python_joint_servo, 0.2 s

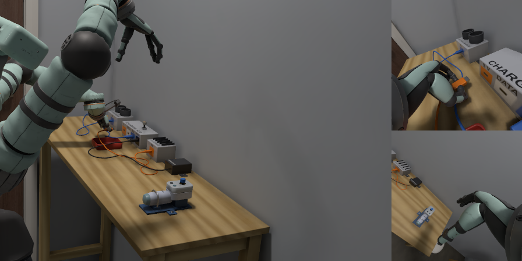R joints 162 61 -90 86 -110 119 -161, 456 -99 428, 0 0 -100, 100 0 0, 81, tips 13 -10 103, 18 89 104, 3 90 105. L joints 111 85 -120 80 -135 64 -60, 635 574 28, 50 1 -86, 3 -100 0, 6, tips 17 -25 91, 15 -50 91, 5 -38 53. Torso joints 143. Base. Camera -43 -1273 614, 49 83 -27, 87 -48 9
right.servo_j([2.830, 1.065, -1.573, 1.504, -1.919, 2.073, -2.816])
right.gripper.move(0.081)
right.move_thumb(0.013, -0.010, 0.103)
right.move_index(0.018, 0.089, 0.104)
right.move_middle(0.003, 0.090, 0.105)
left.servo_j([1.943, 1.482, -2.091, 1.388, -2.362, 1.115, -1.045])
left.gripper.move(0.006)
left.move_thumb(0.017, -0.025, 0.091)
left.move_index(0.015, -0.050, 0.091)
left.move_middle(0.005, -0.038, 0.053)
torso.move(0.143)
base.move(0.000, 0.000, 0.000)

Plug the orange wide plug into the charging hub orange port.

left.servo_j([1.945, 1.481, -2.091, 1.390, -2.362, 1.118, -1.046])
left.gripper.move(0.000)
left.move_thumb(0.018, -0.031, 0.088)
left.move_index(0.016, -0.045, 0.089)
